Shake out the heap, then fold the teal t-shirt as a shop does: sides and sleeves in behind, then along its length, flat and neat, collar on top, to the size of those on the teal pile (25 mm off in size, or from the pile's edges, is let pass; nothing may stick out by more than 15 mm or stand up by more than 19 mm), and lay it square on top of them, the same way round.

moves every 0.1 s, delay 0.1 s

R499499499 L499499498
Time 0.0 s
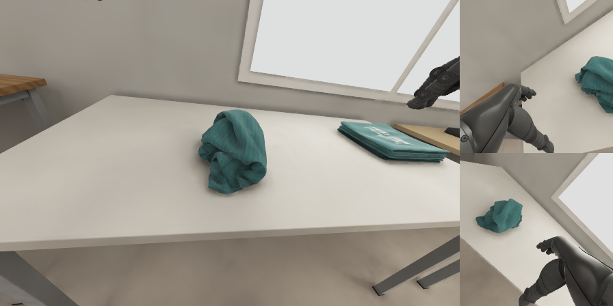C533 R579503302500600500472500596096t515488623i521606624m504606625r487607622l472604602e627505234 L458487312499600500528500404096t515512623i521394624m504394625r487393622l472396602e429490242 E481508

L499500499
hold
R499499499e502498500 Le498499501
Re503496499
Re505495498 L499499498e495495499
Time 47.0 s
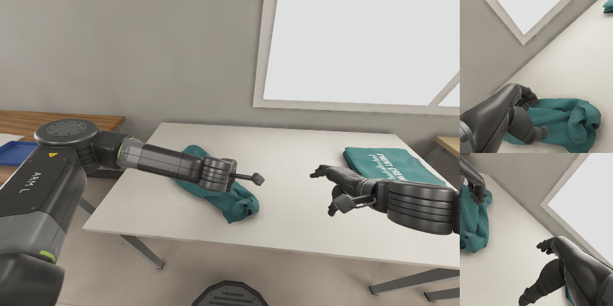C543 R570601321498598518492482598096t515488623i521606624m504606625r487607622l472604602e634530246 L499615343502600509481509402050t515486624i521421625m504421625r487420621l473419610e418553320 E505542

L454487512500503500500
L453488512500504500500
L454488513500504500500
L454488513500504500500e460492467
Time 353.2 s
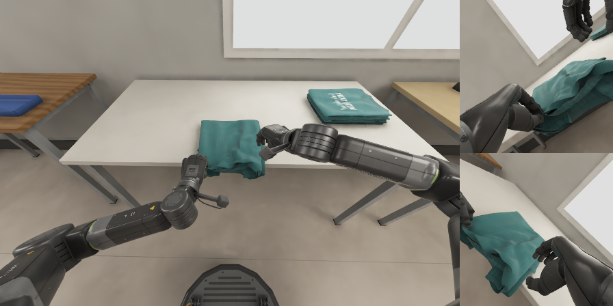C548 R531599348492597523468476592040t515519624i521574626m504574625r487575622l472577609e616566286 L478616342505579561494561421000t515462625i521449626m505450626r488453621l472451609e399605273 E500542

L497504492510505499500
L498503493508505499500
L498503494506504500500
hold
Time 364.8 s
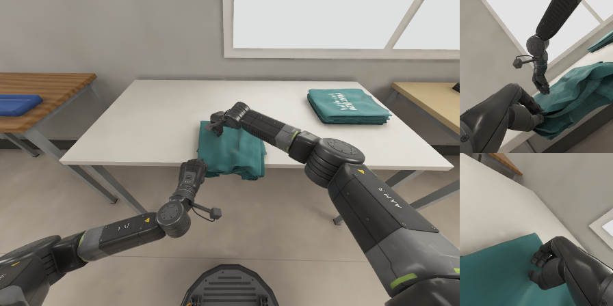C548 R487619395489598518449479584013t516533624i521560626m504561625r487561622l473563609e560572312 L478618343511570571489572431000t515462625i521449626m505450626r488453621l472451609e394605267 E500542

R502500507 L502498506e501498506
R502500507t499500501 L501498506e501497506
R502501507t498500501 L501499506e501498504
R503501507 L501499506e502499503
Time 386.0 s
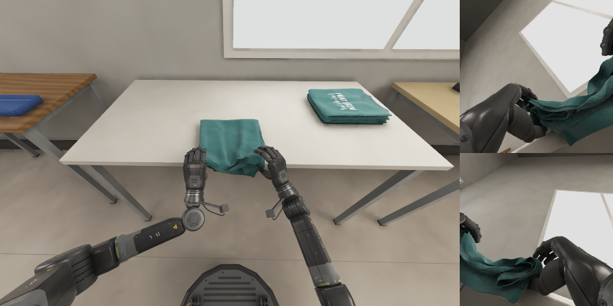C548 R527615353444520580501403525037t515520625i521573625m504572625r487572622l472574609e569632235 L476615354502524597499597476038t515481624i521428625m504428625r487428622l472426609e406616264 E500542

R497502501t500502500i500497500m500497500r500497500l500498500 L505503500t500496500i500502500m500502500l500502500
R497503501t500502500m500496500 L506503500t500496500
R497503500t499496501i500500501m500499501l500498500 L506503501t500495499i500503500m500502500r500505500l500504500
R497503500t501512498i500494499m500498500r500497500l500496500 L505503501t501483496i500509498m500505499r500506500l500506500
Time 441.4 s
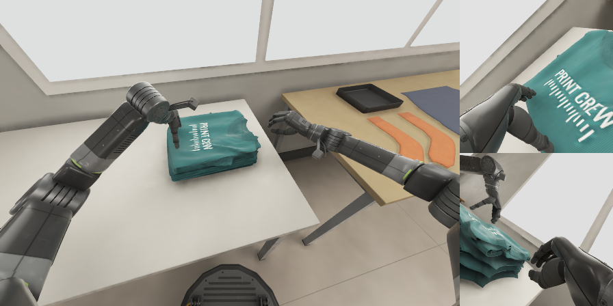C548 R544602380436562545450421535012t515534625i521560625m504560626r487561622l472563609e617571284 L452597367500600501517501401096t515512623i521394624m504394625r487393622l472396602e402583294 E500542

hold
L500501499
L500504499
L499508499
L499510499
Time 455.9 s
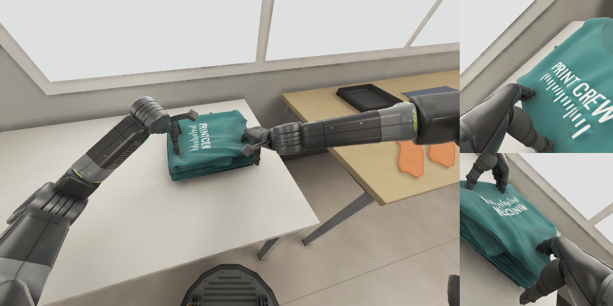C548 R520608355493598516462482591096t514491624i521599626m504603626r488603621l472600605e599530299 L451606366500600501517501401096t515509623i521395624m504394625r488393622l472396602e400587291 E500542

Rt501502501i500497502r500498500l500499501
R500497499t501508501i500493501m500494500r500492500l500495502 Lt500499500i500499500
R500493499t500513501i500490500m500489500r500488500l500493503
R500486498t500511500i500494499m500489500r500494500l500493503
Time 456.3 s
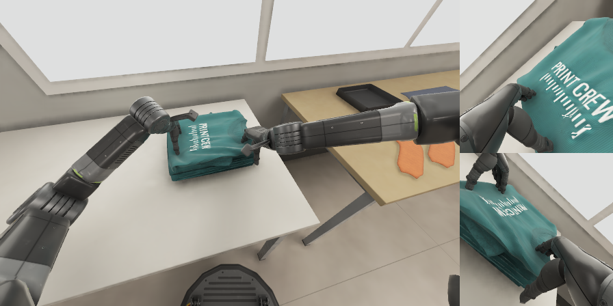C548 R520607355493598516462482591089t515495625i521596627m504600626r488597621l473597606e599530299 L451606366500600501517501401096t515509623i521395624m504394625r488393622l472396602e400587291 E500542

R500480497m500495500r500495500
R499478494501501500500t500500499i500505499l500498501
R497480489501502500500t500505500i500498500m500494499r500494500l500496501
R495484484501502501500t500501500i500498500m500497500r500499500l500499500e499490496 Lt500498501
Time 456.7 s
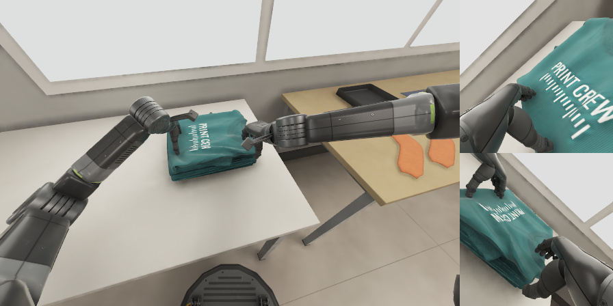C548 R520601354493598517462482591075t515504625i521594626m504592626r488591621l472592608e600526297 L451606366500600501517501401096t515509623i521394624m504394625r488393622l472396602e400587291 E500542

R493486482502502501500i500498499l500501500
R492490480502502501500i500502499
R490493479501503500500t500510500i500497500m500497500 Lt500499500
R489497479501503500500t500499500i500499500m500501500
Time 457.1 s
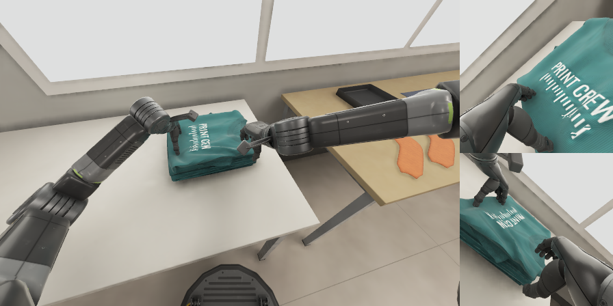C548 R517596347492598519465479592070t515505625i521592625m504589625r488590621l472592608e600523296 L450606366500600501517501401096t515509623i521394624m504394625r488393622l472396602e400587291 E500542

R488498480501503500500i500498500m500501500 Lm500500501
R488500480501503500500e488499507
R487501480501503500500e485497508
R486502480501502500500e484500509
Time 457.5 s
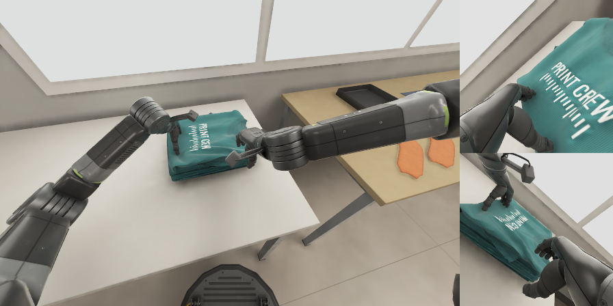C548 R513596339493598521470478593070t515505625i521589625m504589625r488590621l472592608e597523298 L450606366500600501517501401096t515509623i521394624m504394626r488393622l472396602e400587291 E500542

R486503481501502501500e483501509
R486504482501503501500
R485505483501503500500 Lm499499499
R487505486501502500500
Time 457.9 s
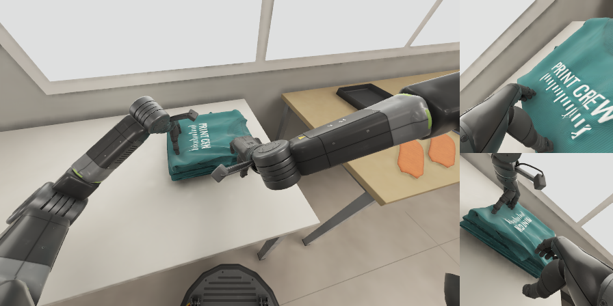C548 R508597333493597522473476593070t515505625i521589625m504589625r488590621l472592608e590523302 L450606366500600501517501401096t516509623i521394624m504394626r488393622l472396602e400587291 E500542

R490505488
R495503492500501500500
hold
hold
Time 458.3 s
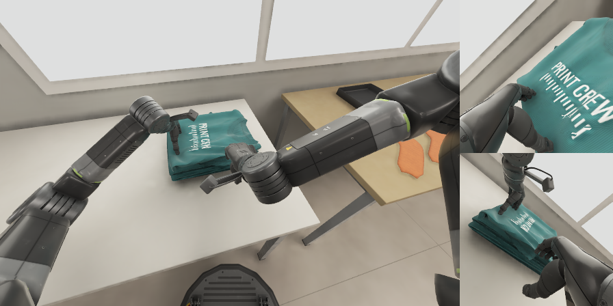C548 R504599328494597523475476594070t515505625i521589625m504589625r488590621l472592608e584524305 L451606366500600501517501401096t516510623i521394624m504394625r488393622l472396602e400587291 E500542

hold
hold
Lm499500501
R501500500
hold
hold
hold
hold
Lm499499500
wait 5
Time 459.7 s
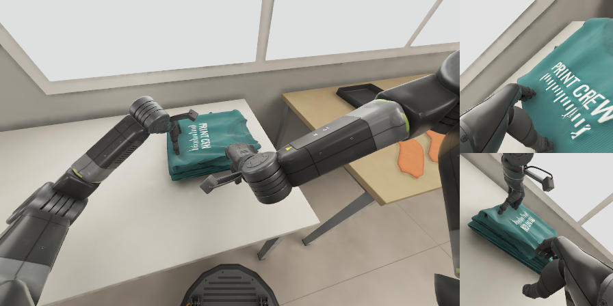C548 R504599328494597523475476594070t515505625i521589625m504589625r488590621l472592608e584524305 L451606366500600501517501401096t516510623i521394624m504394625r488393622l472396602e400587291 E500542

hold
Lm499499499
hold
hold
hold
Lt499498500
hold
Lm500500501
Lt500498501
hold
hold
Lm499500500
Lt500499500
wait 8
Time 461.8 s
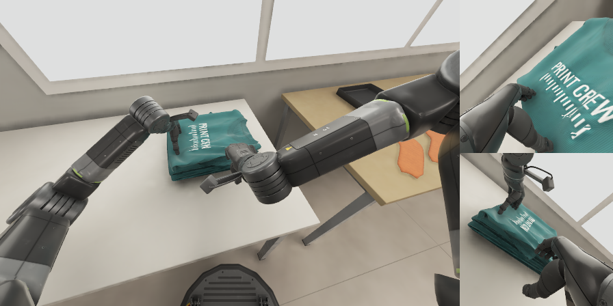C548 R504599328494597523475476594070t515505625i521589625m504589625r488590621l472592608e584524305 L451606366500600501517501401096t515509623i521394624m504394625r488393622l472396602e400587291 E500542

hold
Lt500498500
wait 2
R499501498501500500500 Lt500498501
R497504496502500501500
R494507494504500501500
R493510492505500501500
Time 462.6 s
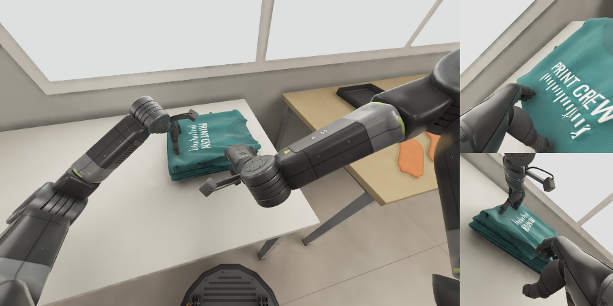C548 R503600327493597525475474593070t515505625i521589625m504589625r488590621l472592608e583525306 L451606366500600501517501401096t515509623i521394624m504394625r488393622l472396602e400587291 E500542

R493511492505500501500 Lt500498500
R494512492505500502500e486513508 Lt500499500m500500501
R495513495505500502500e486513507
R496514496504500501500 Lt500498501
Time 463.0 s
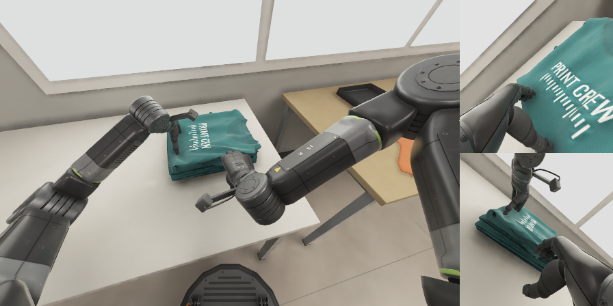C548 R500604325491594532476467591070t515505625i521589625m504589625r488590621l472592608e578530309 L451605366500600501517501401096t515510623i521394624m504394625r488393622l472396602e400587291 E500542

R497514498
R498515498501500500500
R498515499 Lt500499500
R498514499 Lt500499500m499500500
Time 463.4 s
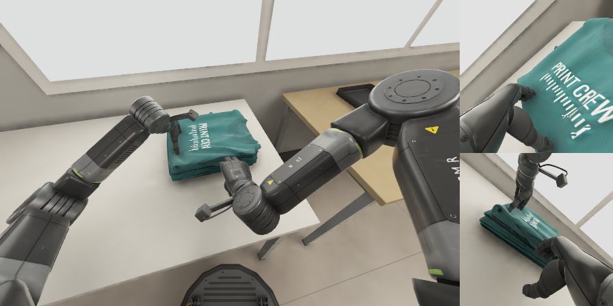C548 R499611325491593535476464590070t515504625i521589625m504589625r488590621l472592608e574536311 L451606366500600501517501401096t515509623i521394624m504394626r488393622l472396602e400587291 E500542

R499512499e494508502
R500508500
R500504501 Lm499499499
R500501502
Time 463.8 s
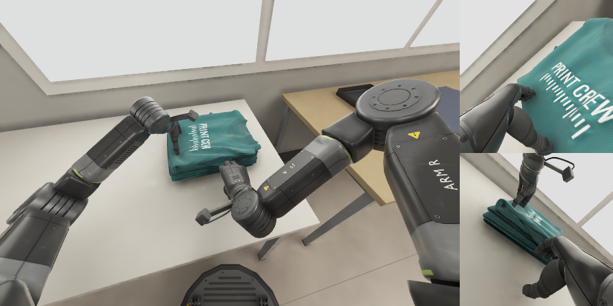C548 R499616325491593535476464590070t515504625i521589625m504589625r488590621l472592608e572540312 L451606366500600501517501401096t515509623i521394624m504394626r488393622l472396602e400587291 E500542

R499499504
R499498505
R499498505
R499497505
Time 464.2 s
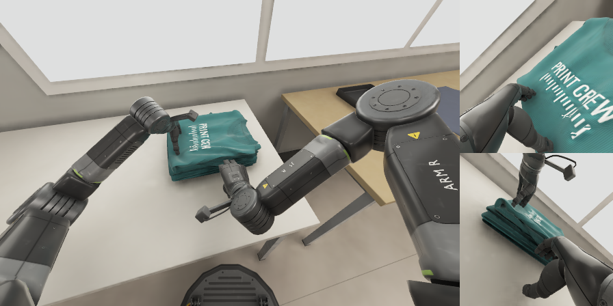C548 R498616327491593535476464590070t515504625i521589625m504589625r488590621l472592608e572540312 L451606366500600501517501401096t515509623i521394624m504393625r488393622l472396602e400587291 E500542

R499496504
R499496504 Lm499500501
R499496504
R499496505
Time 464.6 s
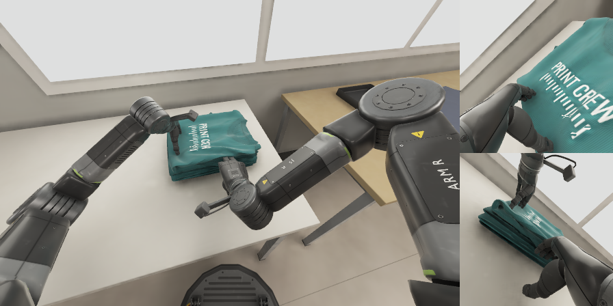C548 R498615329491593535476464590070t515504625i521589625m504589625r488590621l472592608e572539312 L451606366501600501517501401096t515509623i521394624m504394625r488393622l472396602e400587291 E500542

R499496505
R499497505
R499497503
R499498502e499496500
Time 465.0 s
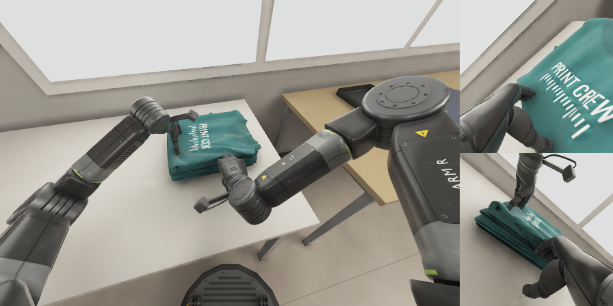C548 R497614331491593535476464590070t515504625i521589625m504589625r488590621l472592608e573539312 L451606366500600501517501401096t515509623i521394624m504394626r488393622l472396602e400587291 E500542

hold
R500499501
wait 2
Ri500502501
Ri500503501
Ri500503500m500502500
Lm500500499
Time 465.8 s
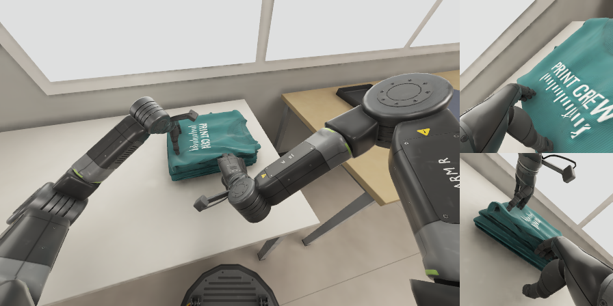C548 R497613331491593535476464590069t515504625i521588626m504589625r488590621l472592608e573538312 L451606366500600501517501401096t515509623i521394624m504393626r488393622l472396602e400587291 E500542

Ri500504499
hold
hold
Ri501504499 Lm499500501
hold
Ri501504499
Ri500504500
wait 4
R501499498
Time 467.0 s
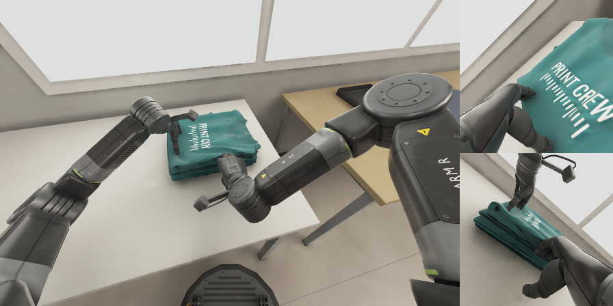C548 R497613331491593535476464590070t515504625i521589625m504590625r488590621l472592608e573538312 L451606366500600501517501401096t515509623i521394624m504393625r488393622l472396602e400587291 E500542

R502499495
R503500491
R505500489i500499500m500499500
R506500489i500497501
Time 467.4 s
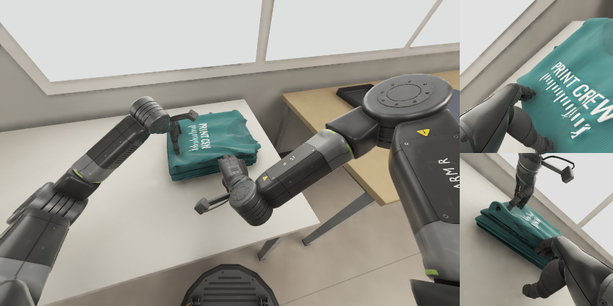C548 R498613329491593535476464590072t515504625i521592625m504590625r488590621l472592608e573538312 L451606366500600501517501401096t515509623i521394624m504394625r488393622l472396602e400587291 E500542

R507499490
R508500490500498500500i500498500e504498498
R510500492501497500500
R512500494502495501500
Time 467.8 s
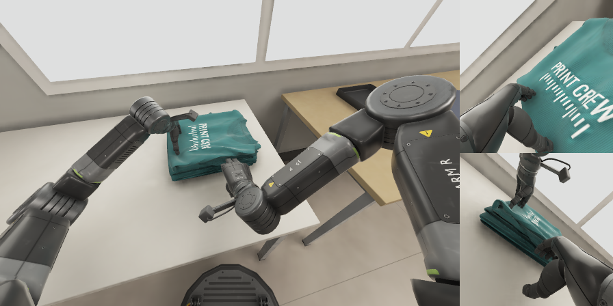C548 R501614325490593535475464590070t515504625i521589626m504589625r488590621l472592608e575538311 L451606366500600501517501401096t515509623i521394624m504394625r488393622l472396602e400587291 E500542

R513500496502494501500 Lm500501500
R513499498502493501500
R512499499502493501500e525503492
R510499500502495501500e525506493
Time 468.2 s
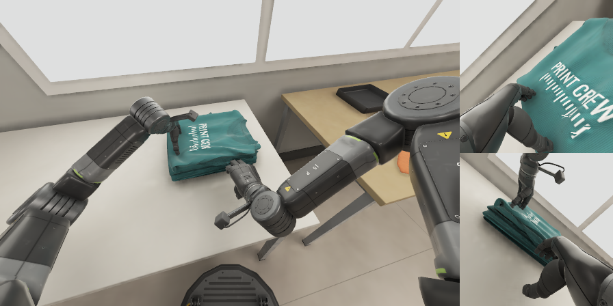C548 R505614324486592537468461586070t515504625i521589625m504589625r488590621l472592608e581538309 L450606366500600501517501401096t515509623i521394624m504394625r488393622l472396602e400587291 E500542

R508500500501497500500e519509494
R504499500501498500500
Lt501499500m500500501
R500499499
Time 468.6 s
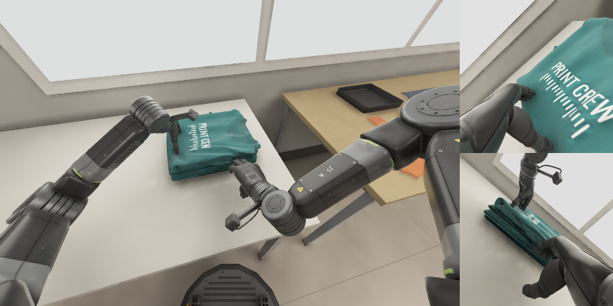C548 R508613324484591538464459584070t515504625i521589625m504589625r488590621l472592608e589540307 L450606366500600501517501401096t515509623i521394624m504394625r488393622l472396602e400587291 E500542

hold
hold
hold
hold
hold
hold
hold
Lm499501500
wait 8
Lm500500499
hold
hold
hold
Lm500501501
hold
hold
hold
hold
hold
hold
Lm499500501
hold
Lt500499501
hold
hold
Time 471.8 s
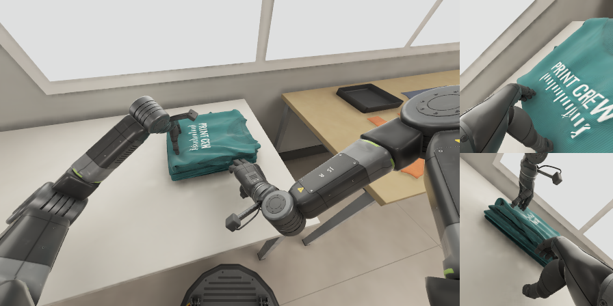C548 R508613324484591538464459584070t515504625i521589625m504589625r488590621l472592608e589540307 L450606366500600501517501401096t515509623i521394624m504393626r488393622l472396602e400587291 E500542

Lm500501500
hold
hold
R506498501501498501500t500503500i500495500m500495500r500494500l500493501 L500501498
R512496504503495502500t500508500i500489500m500489500r500489500l500488501e527504487 L500499498
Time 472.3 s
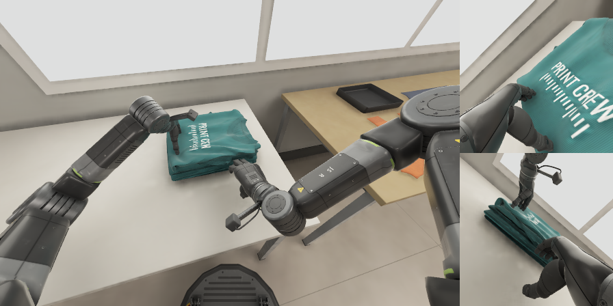C548 R508613324484591538464459584070t515504625i521589625m504589625r488590621l472592608e589540307 L450606366500600501517501401096t515509624i521394624m504394625r488393622l472396602e400587291 E500542

R520494507505492503500t500510500i500488500m500488500r500488500l500487500e544510476 L500495499
R525494509506490503500t500509500i500488500m500488500r500488500l500489500e554513467 L500491499
R528494510506489504500t500509500i500490500m500489500r500490500l500496500e556515459 L501488499
R528494512507488504500t500509500i500495500m500495500r500495500l500495500e554516454 L501487499t500501500m500499500
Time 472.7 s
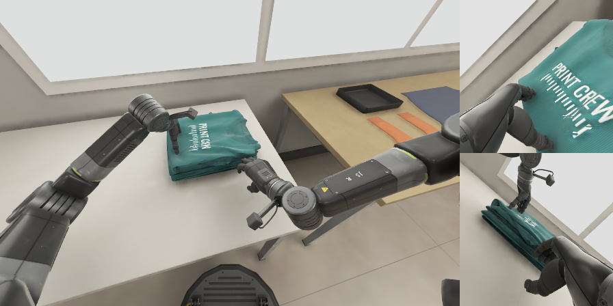C548 R515612328476588541457453577046t515515625i521575625m504575625r488575621l472576609e604543298 L450604366500600501517501401096t516508624i521394624m504394626r488393622l472396602e400586291 E500542

R527494513506488505500t500500499i500499500m500499500r500496500e546516453 L501487499500501500500t500503500
R526495514505487505500t500508498i500494499m500496499e539518453 L500487499t500503499
R525496516505487505500t500502500i500498500m500498500e530519458 L501488498501503500500
R524496517505488504500t500506499i500497499m500498499e522519465 L502488498501504500500t500501500
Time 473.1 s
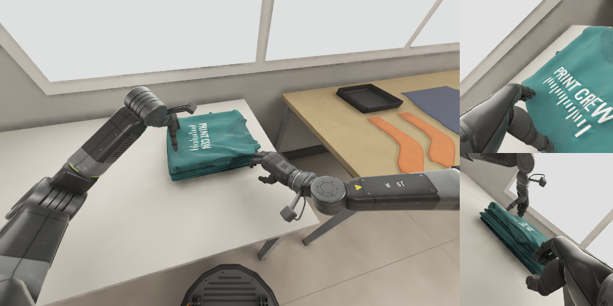C548 R525609334464583543448444564033t515522624i521569625m504569625r488570621l472572609e623549280 L451599366500600501516501401096t516511623i521394624m504393626r488393622l472396602e400584293 E500542

R520497517504489504500t501515497i500493499m500496499 L502489497501504500500
R515497515503490504500t500501500i500501500m499500500 L502491496500503500500
R512498513502491503500t500505499i500498500m500499500 L501493495500502500500
R508498510502493502500t499493502i500505501m500503501 L501495496500502500500
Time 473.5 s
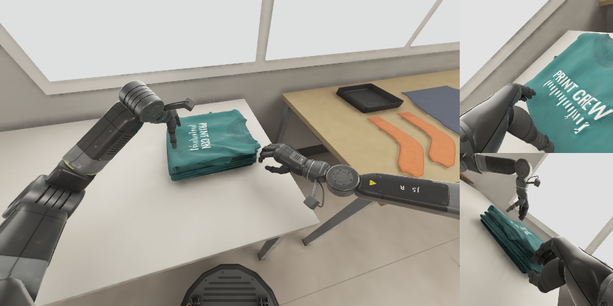C548 R532608340453578541442438553022t515530623i521566625m504567625r488570621l472572609e630557268 L452595364500600502511502401096t515512623i521394624m504393626r488393622l472396602e400583293 E500542

R507498508502495501500 L501496496
R509498508502496501500 L501496497501501500500
R509499509501497501500 L501496497501501500500
R508499508501497502500 L501496497500502500500
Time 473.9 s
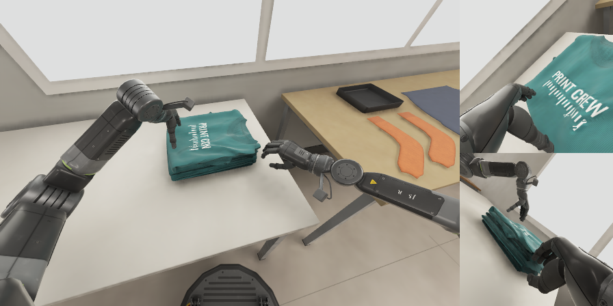C548 R535608343450577539439437548029t515525624i521569625m504569625r488570621l472572609e630572262 L452594363500600502509502400096t515512623i521394624m504393626r488393622l472396602e400582293 E500542

R508497510502495502500 L501495496500502500500
R513498516502492503500 L502493495500502500500
R515497522503489503500e483530508 L504492493501503500500
R515496526502489503500 L505492492501504500500
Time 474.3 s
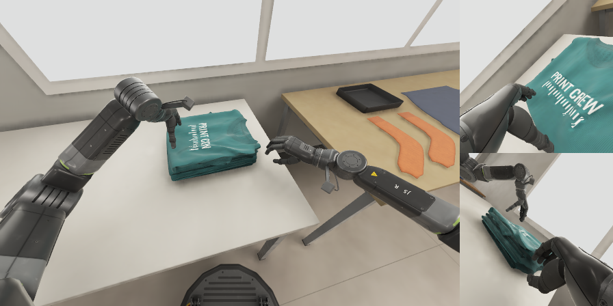C548 R540608348445575536438434542030t515525624i521569625m504569625r488570621l472572609e627582260 L453593362500600502507502400096t515512623i521394624m504393626r488393622l472396602e399582293 E500542

R514496527502489503500 L504493491
R512496527501489502500 L504493491500503500500
R510497525501490502500 L504494491500503500500
R507497520501492502500 L503495493
